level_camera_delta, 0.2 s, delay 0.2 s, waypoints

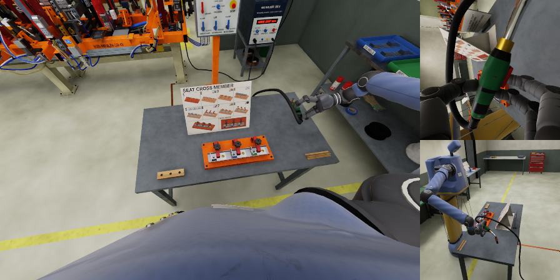R 493 665 607, -89 46 0, 46 88 -10, 37, tips 0 -31 159, 15 37 162, -15 18 161. Base. Head -8 58. Camera 843, -1 85 52, 100 1 0

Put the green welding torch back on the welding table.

R492526549498502458486t500512495i500486495m500486494 B500500500 E504498
